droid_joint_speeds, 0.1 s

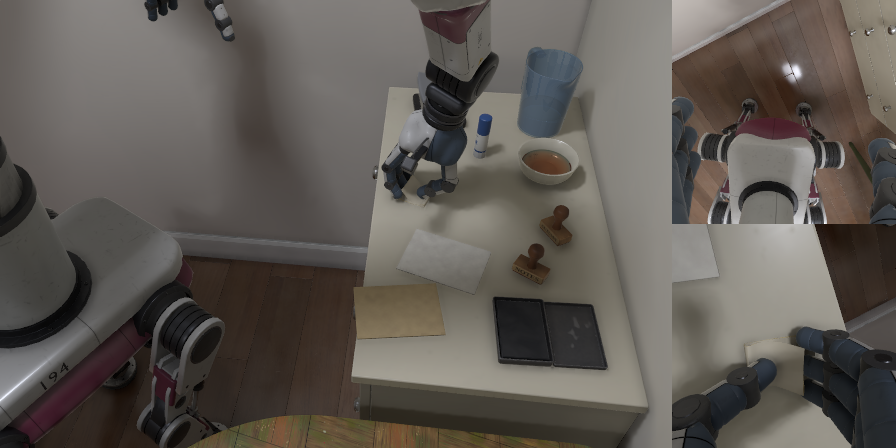R joints 100 53 32 79 -51 -37 -101, 488 -436 19, -3 21 -98, -15 97 21, 16, tips 0 -15 142, 23 18 147, 0 18 146, -23 18 146. L joints 112 6 58 101 101 58 -3, 459 -18 194, 0 0 -100, 0 -100 0, 126, tips 0 76 145, 23 -74 147, 0 -74 147, -23 -74 147. Torso joints 193. Camera -167 -784 694, 55 43 -72, 59 -80 -3

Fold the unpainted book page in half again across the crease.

[0.04, -0.03, -0.04, 0.07, -0.03, 0.04, 0.09, 0.72, 0.000, -0.074, 0.010, 0.000, 0.055, 0.000, 0.000, 0.055, 0.001, 0.000, 0.054, 0.000, 0.00, 0.01, 0.00, 0.00, 0.00, 0.00, -0.01, 0.00, 0.000, 0.000, 0.000, 0.000, 0.000, 0.000, 0.000, 0.000, 0.000, 0.000, 0.000, 0.000, 0.000]
